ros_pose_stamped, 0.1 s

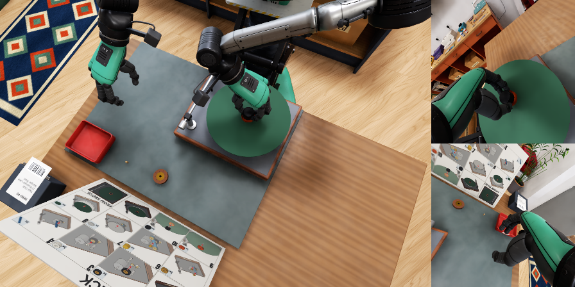R 555 -209 1036, 0 -1 -100, 97 -25 0, 49, tips 15 15 124, 24 79 125, 6 79 125, -10 40 66, -21 39 60. L 468 99 976, 1 -1 -100, 2 -100 1, 22, tips 16 -25 124, 25 -63 126, 7 -63 125, -10 -43 56, -22 -42 51. Base. Camera 745 163 1588, -25 -18 -95, -40 92 -6
right_pose: {position: {x: 0.5553, y: -0.2094, z: 1.0357}, orientation: {x: 0.790, y: 0.613, z: -0.003, w: 0.003}}
right_gripper: {position: 0.0493}
right_thumb: {thumb_x: 0.0152, thumb_y: 0.0145, thumb_z: 0.1243}
right_index: {index_x: 0.0238, index_y: 0.0790, index_z: 0.1253}
right_middle: {middle_x: 0.0064, middle_y: 0.0787, middle_z: 0.1251}
right_ring: {ring_x: -0.0099, ring_y: 0.0398, ring_z: 0.0661}
right_little: {little_x: -0.0210, little_y: 0.0388, little_z: 0.0597}
left_pose: {position: {x: 0.4680, y: 0.0986, z: 0.9765}, orientation: {x: 1.000, y: 0.008, z: 0.003, w: 0.006}}
left_gripper: {position: 0.0225}
left_thumb: {thumb_x: 0.0157, thumb_y: -0.0254, thumb_z: 0.1242}
left_index: {index_x: 0.0254, index_y: -0.0629, index_z: 0.1261}
left_middle: {middle_x: 0.0070, middle_y: -0.0628, middle_z: 0.1249}
left_ring: {ring_x: -0.0097, ring_y: -0.0431, ring_z: 0.0556}
left_little: {little_x: -0.0221, little_y: -0.0423, little_z: 0.0507}
base: {forward: 0.0000, left: 0.0000, turn_left: 0.000}

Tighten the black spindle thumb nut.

right_pose: {position: {x: 0.5555, y: -0.2100, z: 1.0357}, orientation: {x: 0.790, y: 0.613, z: -0.003, w: 0.003}}
right_gripper: {position: 0.0495}
right_thumb: {thumb_x: 0.0151, thumb_y: 0.0148, thumb_z: 0.1244}
right_index: {index_x: 0.0240, index_y: 0.0794, index_z: 0.1253}
right_middle: {middle_x: 0.0064, middle_y: 0.0784, middle_z: 0.1251}
right_ring: {ring_x: -0.0099, ring_y: 0.0397, ring_z: 0.0661}
right_little: {little_x: -0.0215, little_y: 0.0392, little_z: 0.0593}
left_pose: {position: {x: 0.4685, y: 0.0953, z: 0.9791}, orientation: {x: 0.971, y: -0.238, z: 0.006, w: 0.009}}
left_gripper: {position: 0.0074}
left_thumb: {thumb_x: 0.0196, thumb_y: -0.0532, thumb_z: 0.1152}
left_index: {index_x: 0.0206, index_y: -0.0426, index_z: 0.1190}
left_middle: {middle_x: 0.0060, middle_y: -0.0496, middle_z: 0.1197}
left_ring: {ring_x: -0.0098, ring_y: -0.0433, ring_z: 0.0556}
left_little: {little_x: -0.0218, little_y: -0.0423, little_z: 0.0507}
base: {forward: 0.0000, left: -0.0002, turn_left: -0.001}
